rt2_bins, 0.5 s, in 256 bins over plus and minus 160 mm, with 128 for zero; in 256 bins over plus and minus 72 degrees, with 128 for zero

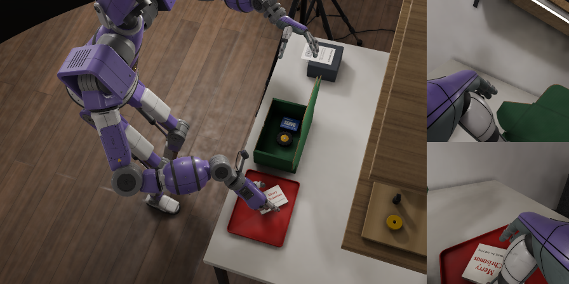R 598 -239 33, 38 40 -83, 72 -69 -1, 58, tips 15 -3 124, 14 97 125, 6 44 74, -10 41 66. L 561 208 235, 29 -81 -50, -94 -34 0, 96, tips 15 12 123, 21 -106 124, 4 -106 125, -13 -107 122. Base. Camera 786 -908 1654, -24 44 -87, 94 34 -9

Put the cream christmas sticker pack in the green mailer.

0 128 128 116 128 128 128 122 128 133 128 128 124 128 128 128 128 128 128 128 128 128 128 128 128 128 0 128 128 128 128 128 128 128 128 128 128 128 128 128 128 128
